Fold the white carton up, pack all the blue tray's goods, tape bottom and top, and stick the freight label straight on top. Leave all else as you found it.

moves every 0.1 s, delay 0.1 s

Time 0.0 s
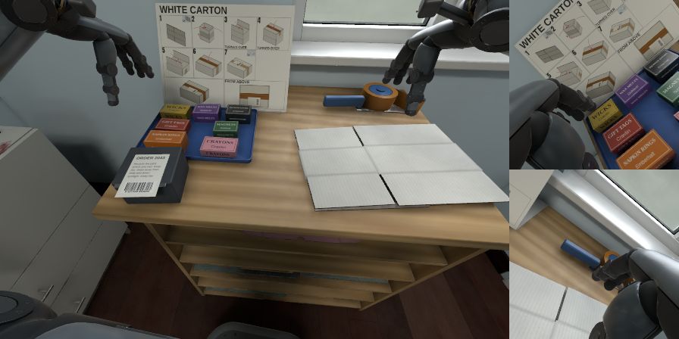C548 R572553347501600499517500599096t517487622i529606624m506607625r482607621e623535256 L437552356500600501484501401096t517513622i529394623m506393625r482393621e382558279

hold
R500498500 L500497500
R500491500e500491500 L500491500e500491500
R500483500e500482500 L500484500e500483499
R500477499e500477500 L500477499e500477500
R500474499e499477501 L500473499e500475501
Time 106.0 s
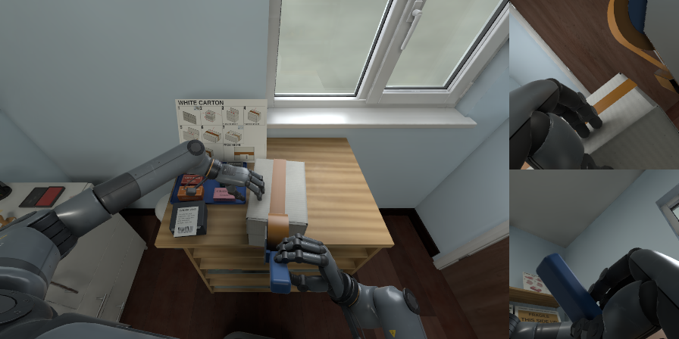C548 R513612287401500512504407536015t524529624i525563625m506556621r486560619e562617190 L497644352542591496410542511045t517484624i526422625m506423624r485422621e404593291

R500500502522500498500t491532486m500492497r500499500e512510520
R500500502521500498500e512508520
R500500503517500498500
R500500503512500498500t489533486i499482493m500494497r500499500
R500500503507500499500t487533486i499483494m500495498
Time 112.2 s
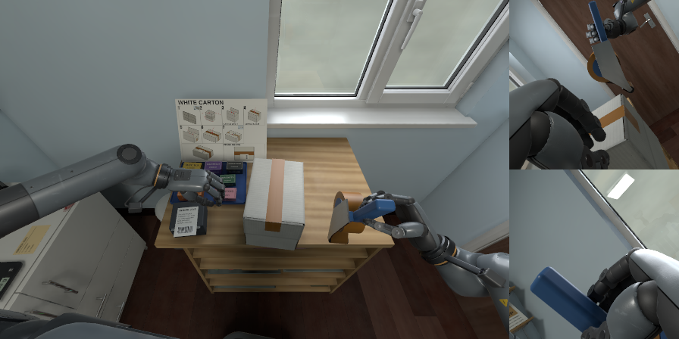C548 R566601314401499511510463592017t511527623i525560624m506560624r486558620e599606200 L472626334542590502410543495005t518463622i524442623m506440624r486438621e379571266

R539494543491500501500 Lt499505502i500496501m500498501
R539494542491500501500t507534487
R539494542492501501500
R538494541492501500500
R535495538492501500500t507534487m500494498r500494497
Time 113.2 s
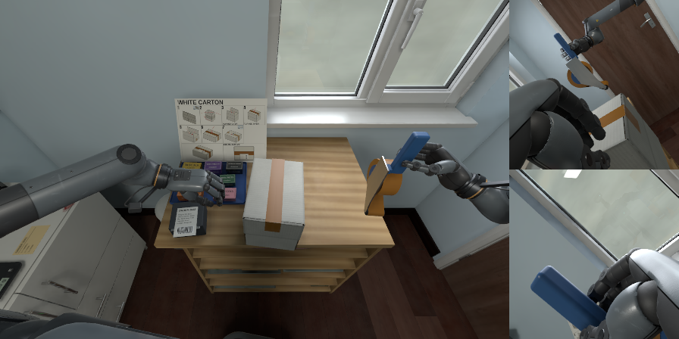C548 R596598347401500511511487599017t513527623i525561624m506560624r487557620e614598233 L472626334542591503410543495013t517467624i525438624m506439625r486438621e379571266

R500499499500500500500
R500499500499500500500t508534486i499482493
hold
hold
hold
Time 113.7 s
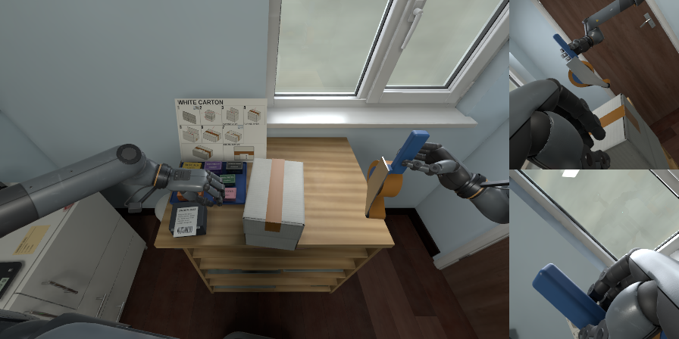C548 R596598347401500511511488599017t514528623i525562624m506560624r487557619e614597232 L472626334542591503410543495013t517467624i525438624m506439625r486438621e379571265

Rt508534487
R499499499
R499498498 L499500499
hold
R499498499500500500500
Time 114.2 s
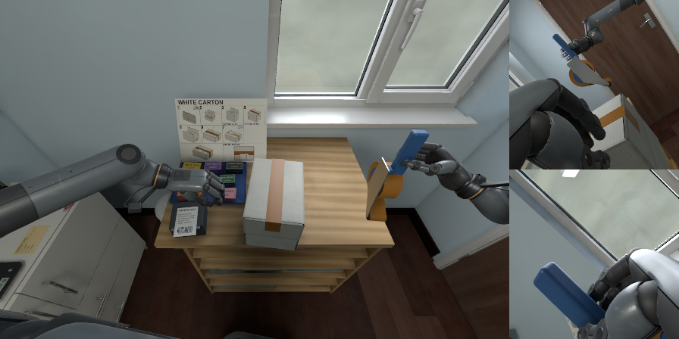C548 R596597346401500511511488599017t515528623i525562624m506560624r487556619e615597232 L472626334542591503410543495013t517467624i525438624m506439625r486438621e379571265

hold
L499500500
B502500502
B512500507
Rt508534486m500493497 B526500515
B540501523
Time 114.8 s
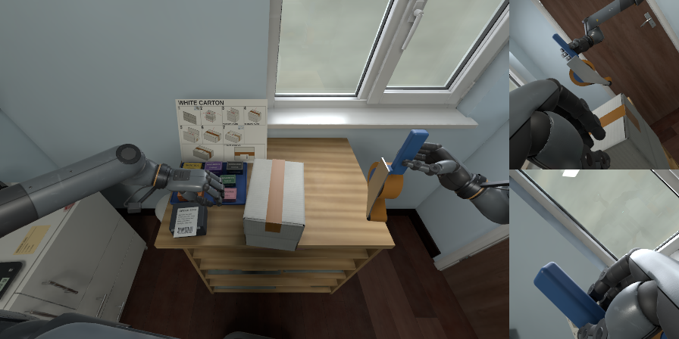C548 R596597347401500511511488599017t516528623i525563625m506559624r487556619e615597237 L472626335543590503410543495013t517467624i525438624m506439625r486438621e379571269

B550501530
L499503506 B556502532
R498500503 L498501502 B558502532
B553502529
B543501522
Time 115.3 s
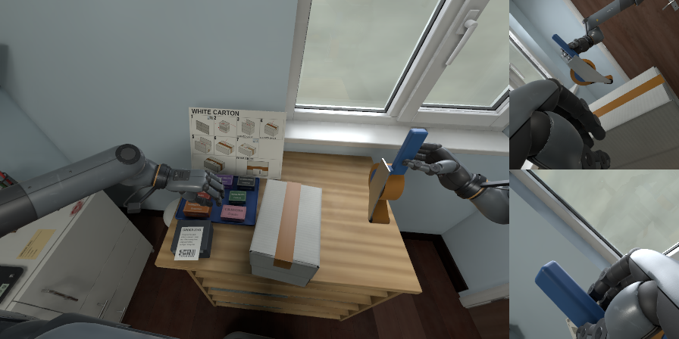C548 R596598346401500511511489599017t517528623i525563625m506559624r487555619e614597234 L471627333542591502410542495013t517467624i525438624m506438625r486438621e378571265

B532501515
R501497494 L501497495 B517500508
R501497494 L501498495
hold
hold
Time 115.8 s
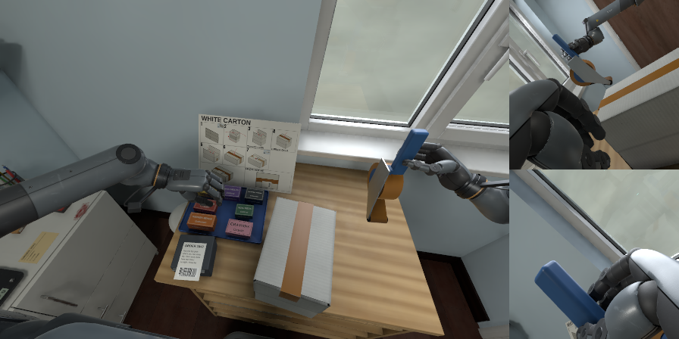C548 R596598346401500511511489599017t517528623i525563625m506559624r487555619e614597231 L472627334542591502410542495013t517467624i525438624m506438625r486438621e379571264

hold
hold
hold
hold
hold
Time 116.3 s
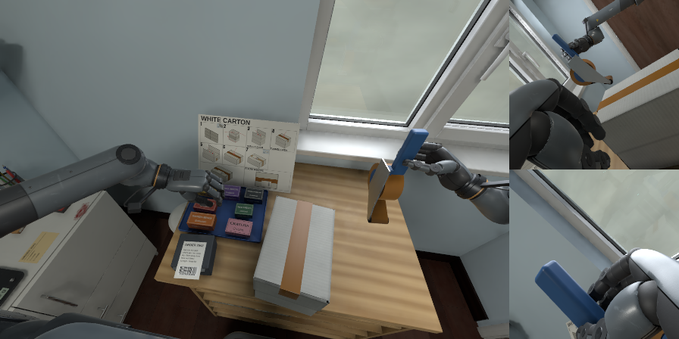C548 R596597346401500511511489599017t517528623i525563625m506559624r487555619e615597231 L472627334542591502410542495013t517467624i525438624m506438625r486438621e379571265

hold
R499501499 L499502499
R499507500e500508500 L500508500e500508500
R500515501e501516500 L500516501e500516500
R500521500e500521500 L500522500e500522500
